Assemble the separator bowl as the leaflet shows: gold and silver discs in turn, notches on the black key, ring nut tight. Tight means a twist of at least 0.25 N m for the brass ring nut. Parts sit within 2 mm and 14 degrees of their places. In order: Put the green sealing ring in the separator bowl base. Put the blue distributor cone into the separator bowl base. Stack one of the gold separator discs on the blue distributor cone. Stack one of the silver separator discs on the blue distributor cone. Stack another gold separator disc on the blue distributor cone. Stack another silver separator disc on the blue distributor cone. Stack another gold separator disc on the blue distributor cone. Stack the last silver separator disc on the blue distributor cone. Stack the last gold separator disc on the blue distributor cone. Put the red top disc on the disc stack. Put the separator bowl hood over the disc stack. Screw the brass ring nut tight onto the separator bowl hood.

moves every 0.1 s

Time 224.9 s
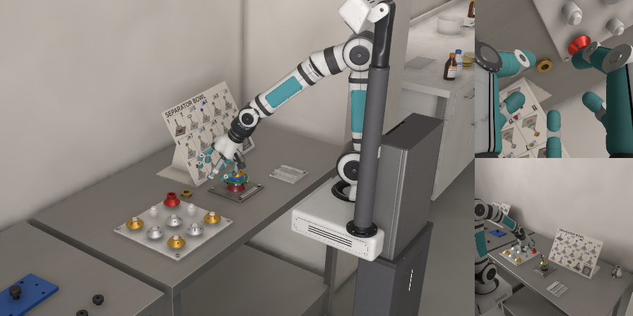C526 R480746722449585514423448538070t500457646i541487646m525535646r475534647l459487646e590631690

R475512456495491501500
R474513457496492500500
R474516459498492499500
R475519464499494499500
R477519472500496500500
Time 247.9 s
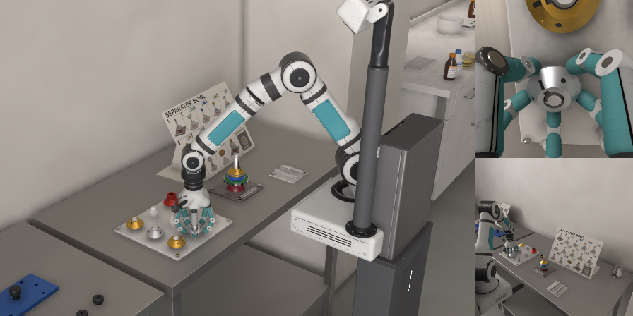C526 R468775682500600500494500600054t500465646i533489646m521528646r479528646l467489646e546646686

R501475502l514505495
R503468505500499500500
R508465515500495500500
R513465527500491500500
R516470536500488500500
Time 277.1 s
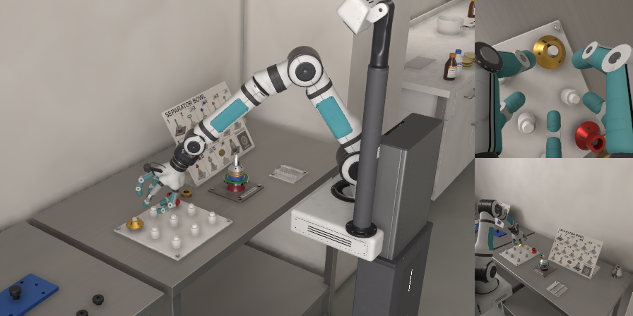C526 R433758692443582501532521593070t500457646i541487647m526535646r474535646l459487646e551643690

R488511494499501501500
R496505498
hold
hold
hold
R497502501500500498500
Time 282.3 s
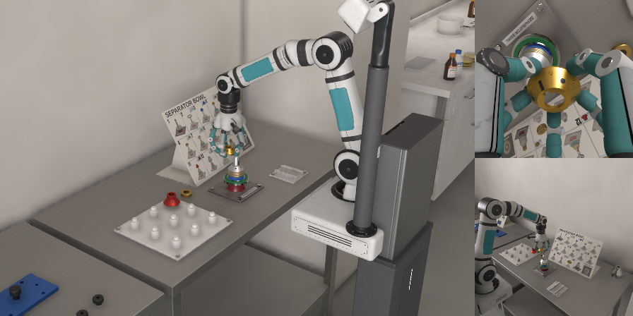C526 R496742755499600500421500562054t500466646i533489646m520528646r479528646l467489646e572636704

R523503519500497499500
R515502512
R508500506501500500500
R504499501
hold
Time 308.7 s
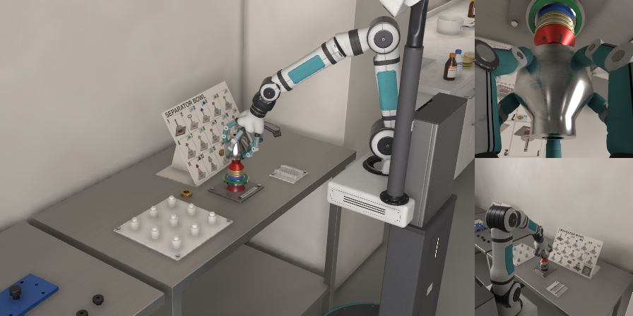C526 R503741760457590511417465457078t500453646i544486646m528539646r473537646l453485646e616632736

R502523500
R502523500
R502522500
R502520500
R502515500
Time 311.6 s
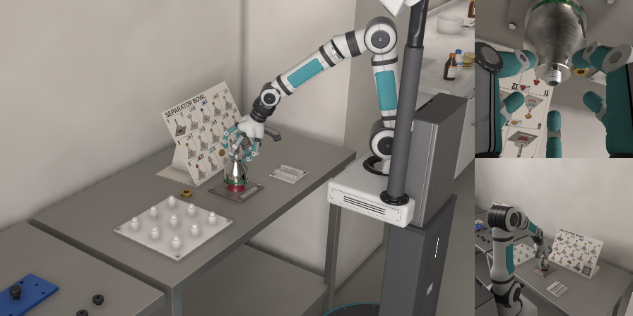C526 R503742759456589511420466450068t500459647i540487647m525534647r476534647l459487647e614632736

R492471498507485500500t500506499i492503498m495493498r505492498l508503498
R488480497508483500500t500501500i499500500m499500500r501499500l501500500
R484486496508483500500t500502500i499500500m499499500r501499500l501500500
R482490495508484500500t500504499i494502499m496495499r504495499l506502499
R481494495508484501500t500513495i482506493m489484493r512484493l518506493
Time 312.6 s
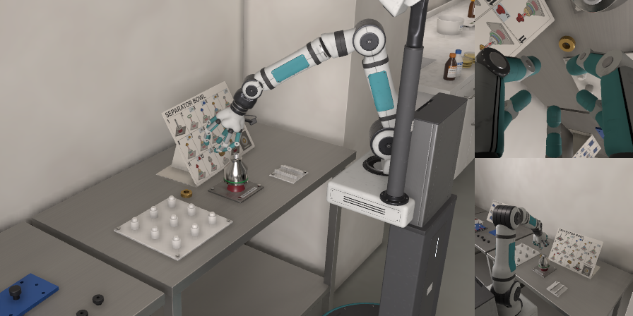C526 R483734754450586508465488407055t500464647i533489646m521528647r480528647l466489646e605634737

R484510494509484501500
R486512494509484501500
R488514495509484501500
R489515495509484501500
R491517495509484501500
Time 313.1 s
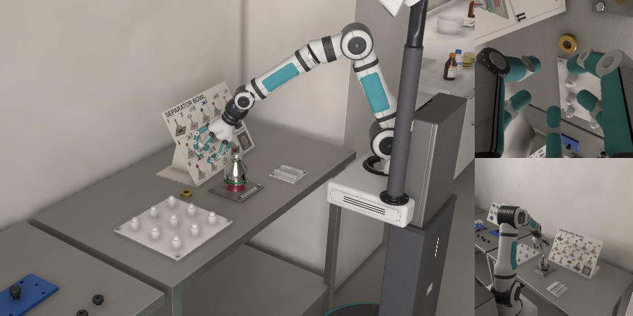C526 R474743750447584507499507400055t500464647i534489646m521529647r479528647l466489647e596638737

R492518495509484501500
R494519495509485502500
R495521496509485502500
R497526498508487501500
R498529499507490501500
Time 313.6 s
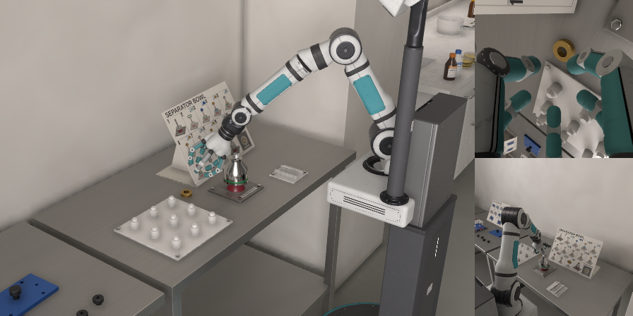C526 R470756748444582506526524406055t500464647i534489647m521529647r479528647l466489647e587641737

R499526499504494501500
R501518500
R502509501
hold
hold
hold
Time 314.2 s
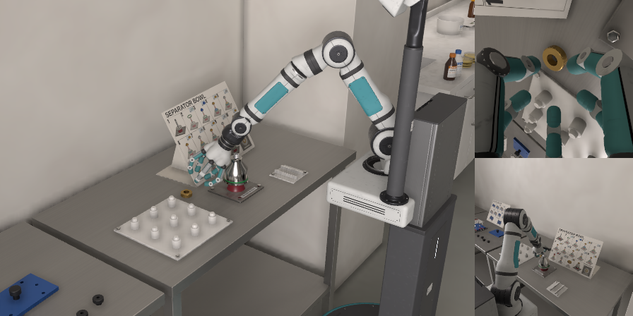C526 R470764748443582505529526408055t500464647i534489647m521529647r479528647l466489647e582644738

R497501500500500498500
R492504501499500494500
R489506501499500490500
R488505502499500487500
R488506501499500485500
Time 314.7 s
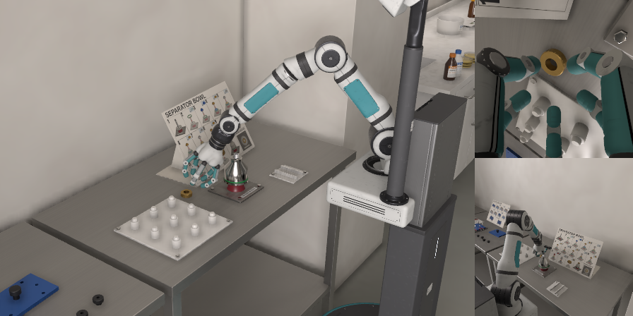C526 R465766748455589504532521408055t500464647i534489647m521529647r479528647l466489647e575649738

R487507501498500483500
R487508501498500483500
R487509502499500483500
R489511501499500483500
R491512501498500484500
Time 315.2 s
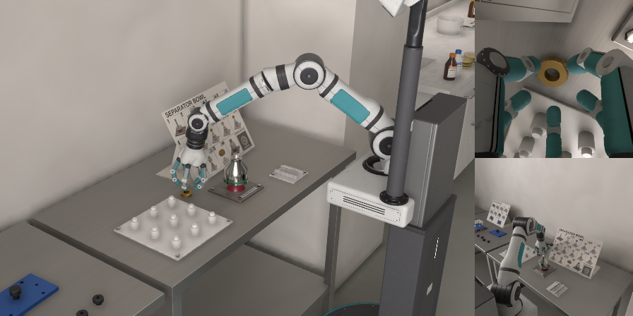C526 R459772749487599501536506407055t500464647i534489647m521529647r479528647l466489647e559665740

R495514501499500488500
R497515501499500492500t500502500i499501500m499498500r501498500l502500500
R499513500t500506500i495502500m497496500r504495500l505501500
R501510500t500509500i492503500m495493500l508503500
R502505500t500506500i490503500m497496500r504495500l507502500
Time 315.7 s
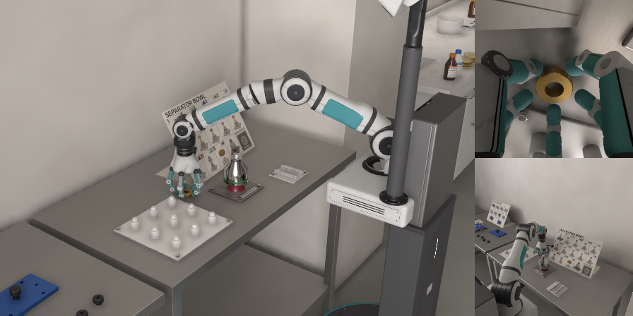C526 R457780749500600500537500407047t500469647i530490647m519526647r482525647l470490647e551677741

R501502500t500506500i495502500m497496500r504495500l505502500
Rt500502500r502498500
Rt500505498i495502497m496494497r504495497l506502497
R502500500t500510495i487504493m491488493r508489493l513504493
Rt500514493i481506490m488484490r511484490l519506490
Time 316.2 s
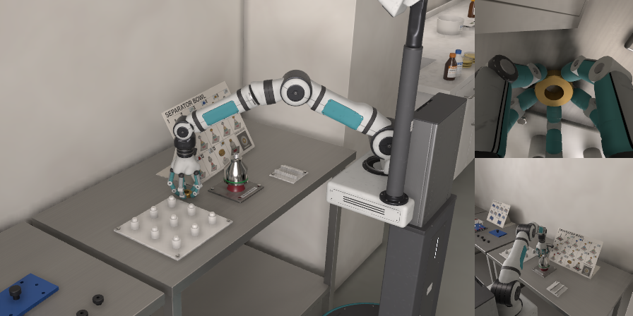C526 R457781749500600500537500407037t500474646i525492646m516522646r485521646l475492646e551678741

R502498500t500514493i481506490m488483490r512483490l519506490
R502491500t500514493i481506490m488483490r512483490
R502483500l519505490
R503474501500499500500
R506467502500496500500t500515492r512483489
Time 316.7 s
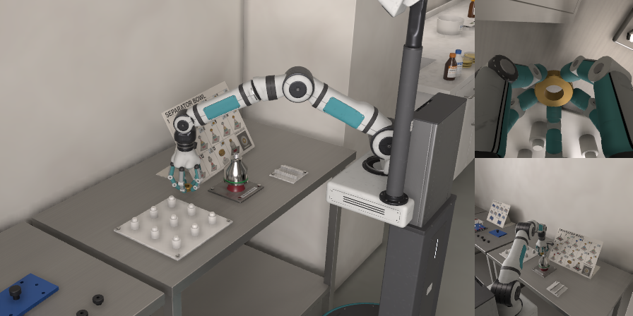C526 R457775749500600500537500407036t500475646i524492645m515521646r485521646l475492645e553675740

R512460503500491500500
R517457504500486500500
R521456505500484500500
R523458506500483500500
R526459506500483499500
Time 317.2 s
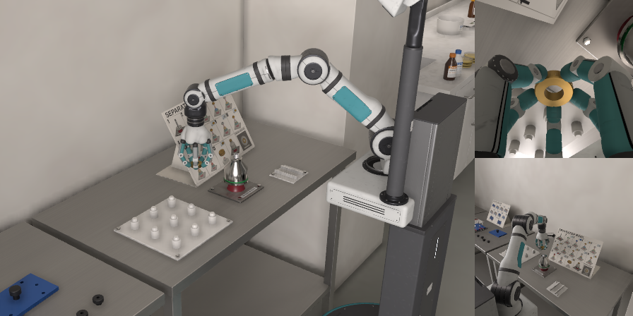C526 R468750752499600500562500422036t500475646i524492645m515521646r485521646l475492645e564659741

R528461507500483499500
R531464508500483500500
R534467509500483500500
R538472509500482499500
R541479510500483499500
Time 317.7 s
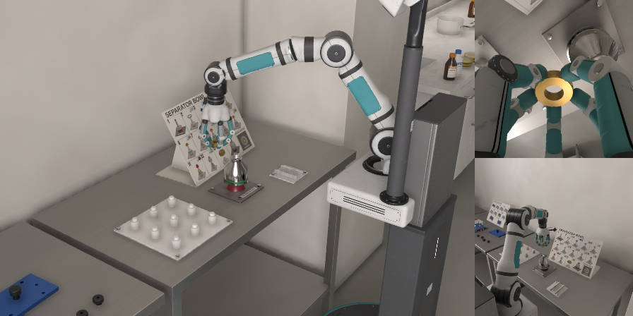C526 R486733756500600500585500447036t500475646i524492645m515521646r485521646l475492645e582645741

R541488510500487500500
R538496510500491500500
R529500507
R519501505i481507490m489482489l520504490
R510500502500500499500
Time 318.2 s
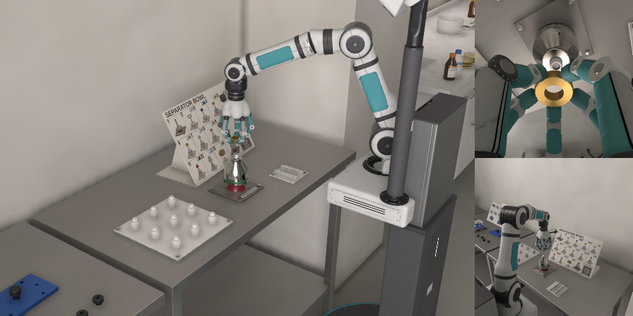C526 R501732760500600500590500457036t500475646i524492646m516521646r485521646l475492645e596638740

R504499501
hold
hold
R502507500
R502516500
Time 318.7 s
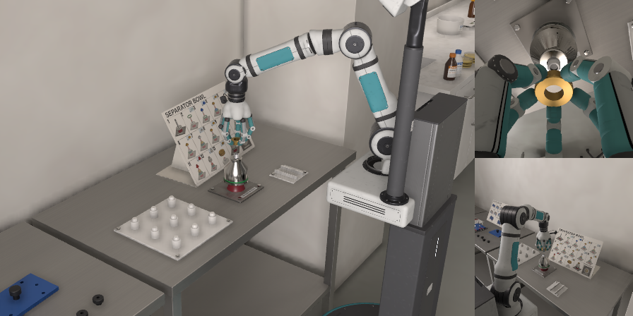C526 R502735760500600500590499457036t500475646i524492646m516521646r485521646l475492645e596638740

R501521500501500501500
R502522500
R502517500
R502510501
R501506501
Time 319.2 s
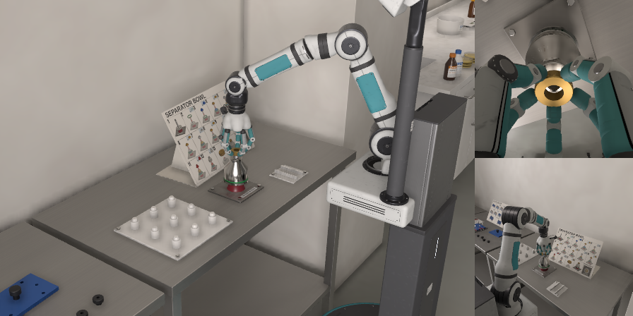C526 R502744760500600501590500457036t500475646i524492646m516521646r485521646l475492645e593639741

R501504500
R502502500
hold
hold
R502500500500522500500
R502500500499544500500
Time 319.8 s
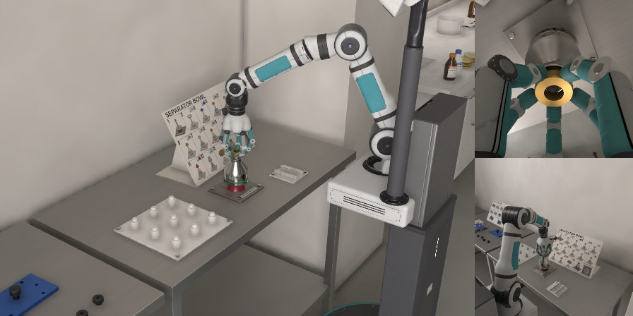C526 R502745760500600501583501445036t500474646i524492645m516521646r485521646l475492645e593639741

R502500500499551500500
R502500500500552500500
R502500500500552499500
R502500500500552500500
R502500501500551500500
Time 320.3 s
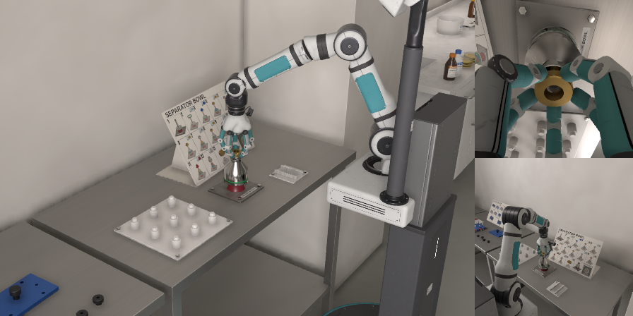C526 R502745760500600500510500400036t500474646i524492645m516521645r485521646l475492645e592639741

R502500501500551500500m488483490r511484490l520503490
R502500500500552500500
R502500500500552500500
R502500500499552500500
R502500500500552500500
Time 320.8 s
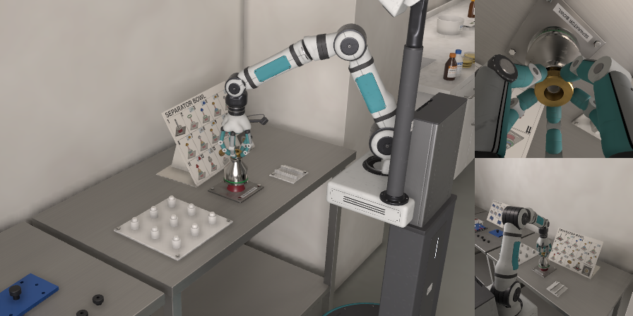C526 R502746760500600500416500445036t500475646i524492645m516521646r485521646l475492645e592639741

R502500500500551500500
R502500500500551501500
R502500500500552501500
R502500500500552500500
R502500501500552500500
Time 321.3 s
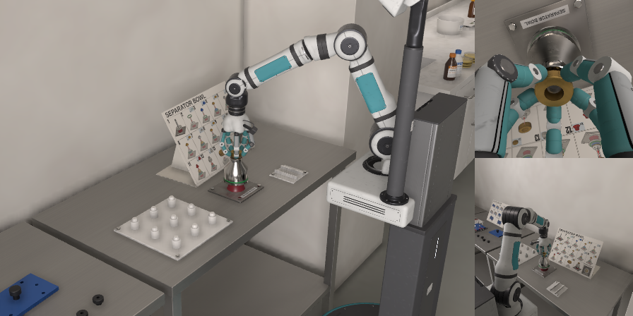C526 R502746760500600500408500540036t500475646i524492645m516521646r485521646l475492645e592639741

R502500500500552500500
R502500500500551500500
R502500500500551500500
R502500500500552501500
R502500500500552501500
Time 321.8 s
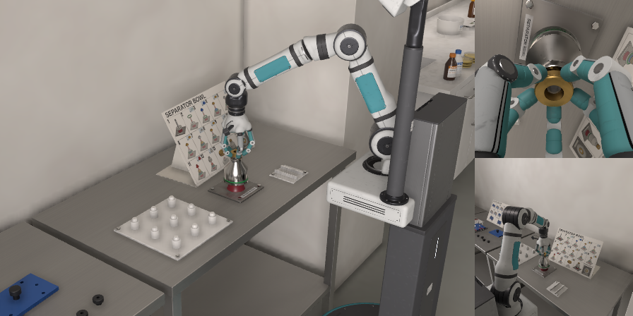C526 R502746760500600500483500599036t500475646i524492645m516521646r485521646l475492645e592639741

R502500501500552500500
R502500501500552500500
R502500500500551500500
R502500500500551500500
R502501500500552500500t500514493i483506491m489484490r510485491l518502491
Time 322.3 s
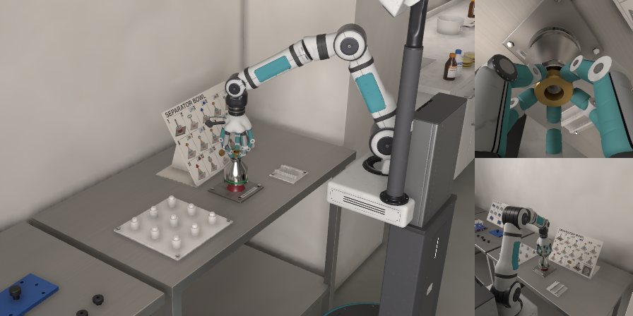C526 R502746760500600500573500568036t500474646i524492645m516521646r485521646l476492645e592639741

R502501500500552500500t500506498i492503497m495493497r505493497l508501497
R502501500500551500500t500499500i500500501m500500501r500500501l500500501
R502501500500538500500i501500500m500501500r500501500l499500500
R502501500500517500500m500501500r500501500
Rt500500499i500501499m500501499r499501499l500500499
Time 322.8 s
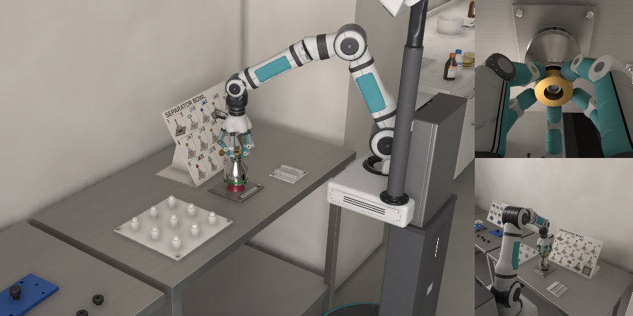C526 R502746760500600500600500500039t500472646i526490646m516522646r485522646l474492646e592639741

Rt500499499i501500499m501502499r498501499l499499499
Rt500496500i504499500m503504500r497503500l496498500
Rt500496500i504499500m503503500l496498500
R501499501500495500500m502502500l497499500
R501499501500476500500m501501500r499502500l499500500
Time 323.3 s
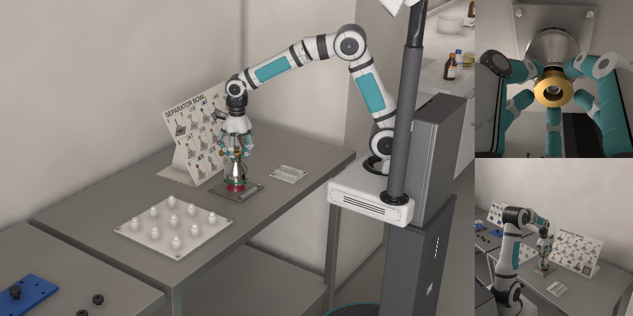C526 R502746760500600500600500504047t500468646i530490646m519525646r482525646l470490646e592639741

R501498500500457500500t500499501i501500501m500501501l499500501
R501498500500449500500i501500501r499502501
R501499500500448500500m500501501
R502499500500448500500t500499500i501500500l499500500
R502499500500448500500
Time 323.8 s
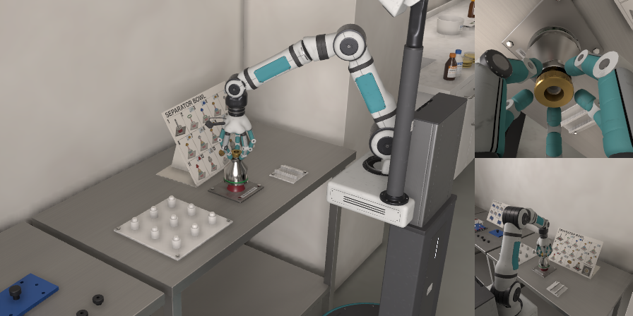C526 R502746760501600500558499582050t500467647i531489647m519527647r481527647l469490646e592639741

R501499501500449500500
R501499501499449500500
R501499500499448500500
R502499500500448500500
R502499500500448500500
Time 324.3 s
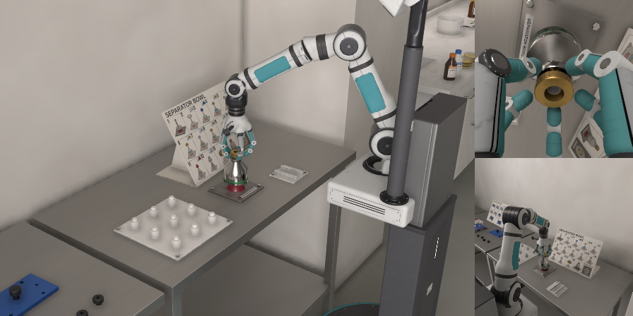C526 R502746760500600500472500596051t500466647i532489647m519527647r481527647l468490646e592639741

R501498500500448500500
R501498500500448500500
R501499500500448500500
R502499501500449500500
R502499501500449500500
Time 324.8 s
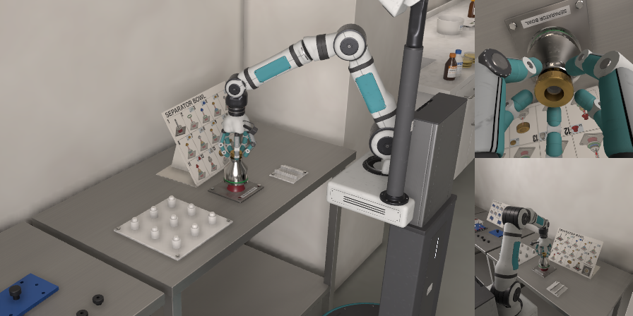C526 R502746760500600500402500519051t500466647i532489647m519527647r481527647l468490646e592639741

R501499500500448500500
R501499500500448500500
R501499500500448500500
R502499500500448500500
R502499500500448500500
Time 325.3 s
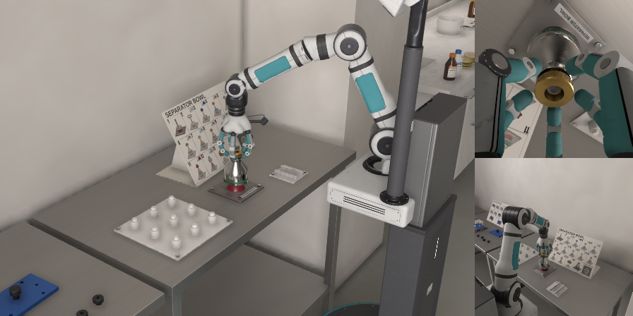C526 R502746760500600500431500428051t500466647i532489647m519527647r481527647l468490646e592639741

R502499500500448500500
R501499500500449500500
R501499500500449500500
R501498500500448500500
R502498500500448500500
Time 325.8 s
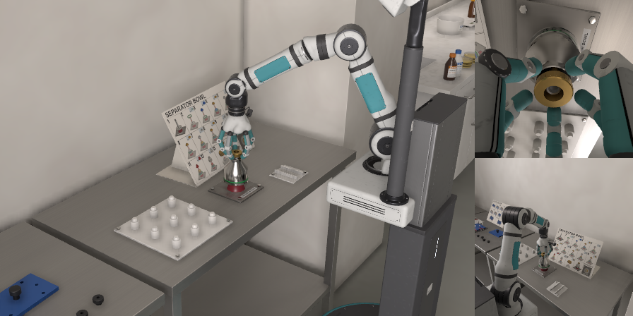C526 R502746760500600500523500403051t500466647i532489647m519527647r481527647l468490646e592639741

R502499501500448500500t500501500i499501500m499499500r501498500
R502499501500448500500t500505500i496502500m497496500r503496500l504501500
R501499500500449500500i495502500r503495500
R501499500500464500500t500505500i495501500m497495500r503495500l504501500
R502499500500485500500t500505500i495501500m498496500l504501500
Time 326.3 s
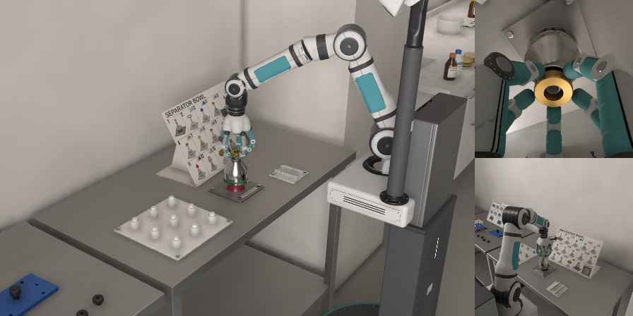C526 R502746760501600500590500457041t500471647i528491647m517523647r483523647l471491646e592639741

Rr502498500l504501500
Rt500504498i494502497m496495497r505495497l505502498
R501499500500501501500t500509495i487504493m491488493r510488493l512504494
R501499500500516501500t500511494i486505492m490487492r510486491l514504493
R501498500500538500500r509487492l513504494
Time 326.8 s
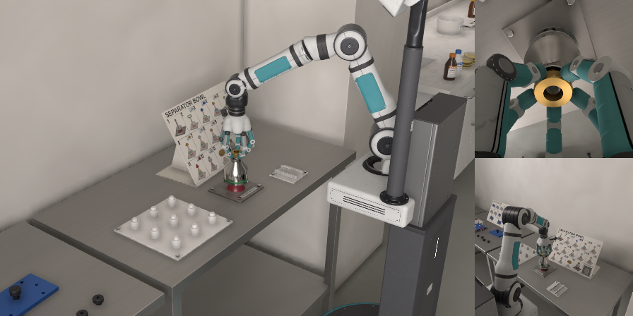C526 R502746760500600500587500451036t500473646i524491646m515521646r485521646l474492646e592639741

R501498501500549500500t500513494i484506491m489485490r511484490l516504492
R501498501500552500500t500514493i482507490m488483489r512483489l518505491
R501498501500552501500i481507490m487483489r513482489
R501498501500552501500t500514493l519504490
R502498501500552500500r512482488
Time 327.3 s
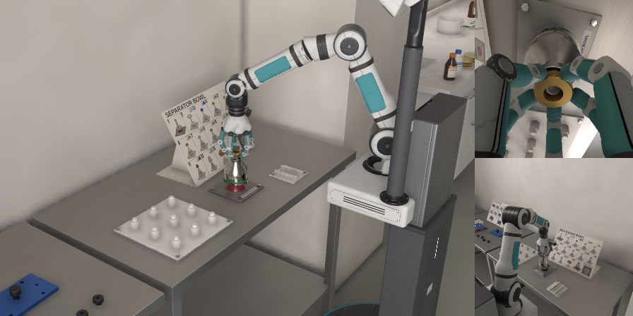C526 R502746760500600500508500400036t500474646i524492645m515521646r485521646l475493645e592639741

R501498501500552500500
R502498501500552500500
R502498501500552500500
R502498501500552500500
R502498501500552500500
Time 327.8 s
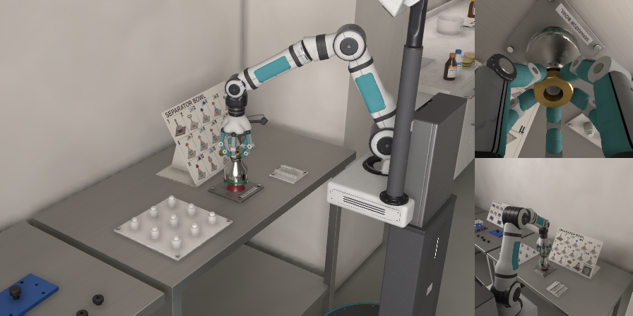C526 R502746760500600500421500439035t500474646i524492645m515521646r485520646l475492645e592639741

R502498501500552500500
R502498501500552500500
R502498501500552500500
R502498501500552500500
R503498501500552500500
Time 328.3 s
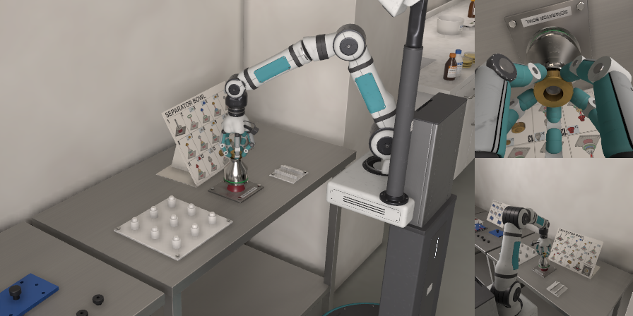C526 R502747760500600500406500533035t500474646i524492645m515521646r485520646l475492645e592640741

R503498501500552500500
R502498500500552500500i482508490r512482489l519503491
R502498500500552500500
R502498500500552500500
R502498500500552500500
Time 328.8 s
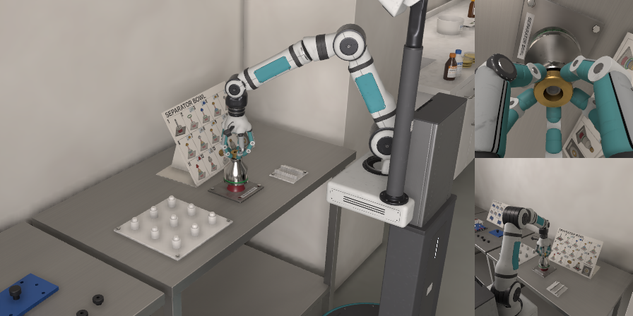C526 R502747760500600500477500597035t500474646i524492645m515521646r485520646l475492645e592640741

R502498500500552500500
R502498500500552500500
R502498500500552500500
R502498500500552500500
R502498500500552500500
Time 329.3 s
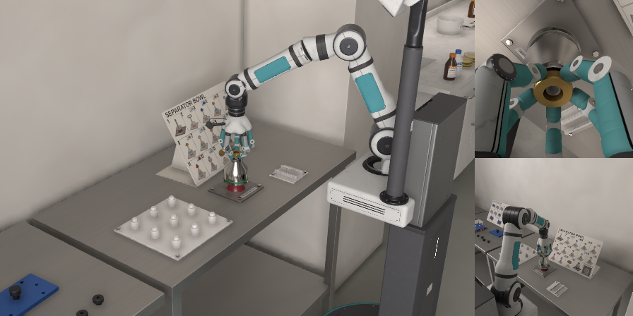C526 R502747760500600500569500572035t500474646i524492645m515521646r485520646l475492645e592640741

R502498500500552500500t500508496i490505495m492490494r507490494l511502495
R502498500500552500500t500501500i499500500m499499500r501499500l501500500
R501498500500544500500t500499500i501500500m500501500r500501500l499500500
R501499500500524500500m500501500r500501500
Rt500499499i501500499m500500499r499500499l500499499
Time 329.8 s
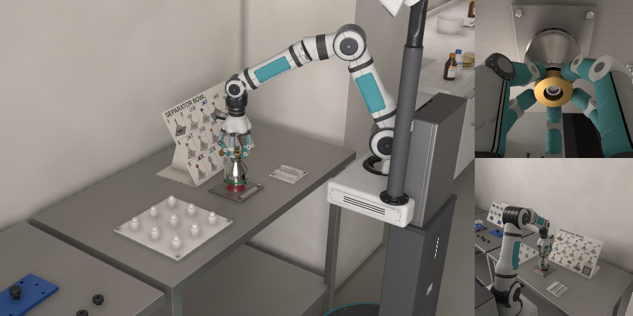C526 R502747760500600500600500500039t500472646i526491646m516522647r484522647l473492646e592640741

Rm500501499r499500499l500499499
Rt500496500i504499500m502503500r497502500l497498500
Rr497503500l496498500
R502498500500498500500t500498500m502502500r498502500
R502498500500482500500t500499500i502500500m502502500r498503500
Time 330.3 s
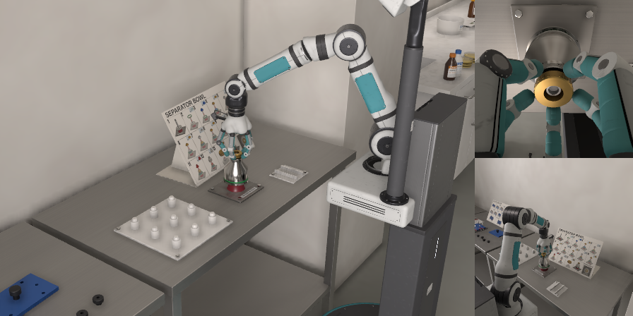C526 R502747760500600500600500501046t500468646i529490646m518525646r482524646l470490645e592640741

R502499500500461501500t500499500i502500500m502502500l499500501
R501499500500451501500t500498501i502500501
R501499500500449500500
R501499500500448500500
R502499501500448500500
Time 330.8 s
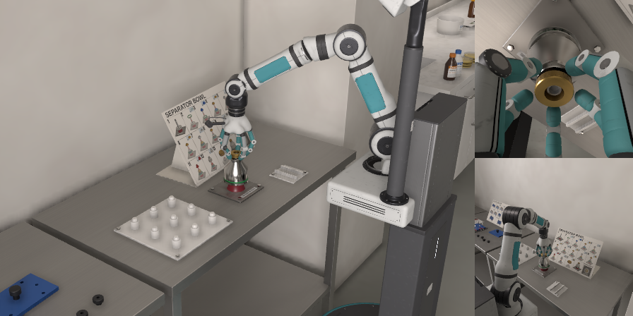C526 R502747760500600500571500571051t500467647i532490647m520527646r480526646l469490646e592640741

R502499501500448500500
R502499500500448500500l499500500
R501499500500448500500
R501499500500448500500
R501499500500448500500
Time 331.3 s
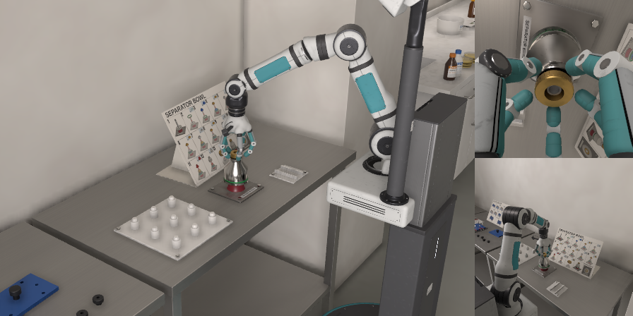C526 R502747760500600500469500595051t500466647i532490647m520527646r480527646l468490646e592640741

R502498500500448500500
R502498500500448500500
R502499501500448500500
R501499501500449500500
R501499500500449500500
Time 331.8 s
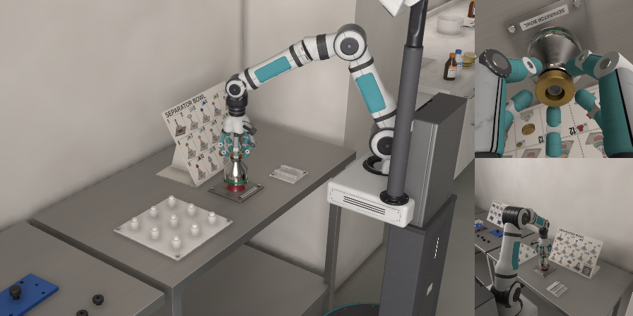C526 R502746760500600500403500526051t500466647i532490647m520527646r480527646l468490646e592639741

R501499500500448500500
R502499500500448500500
R502499500500448500500
R501499500500448500500
R501499500500448500500
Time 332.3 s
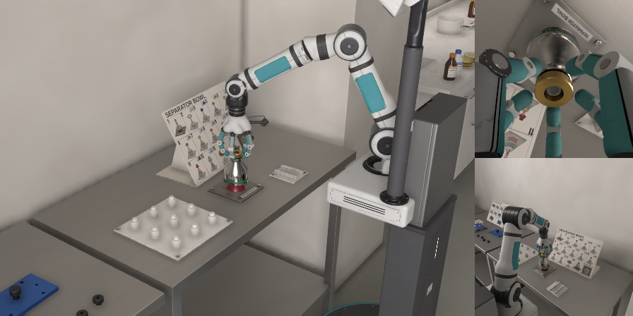C526 R502747760500600500420500440051t500466647i532490647m520527646r480527646l468490646e592639741

R501499500500448500500
R502498500500448500500
R502498501500448500500
R502499501500448500500
R501499500500449500500
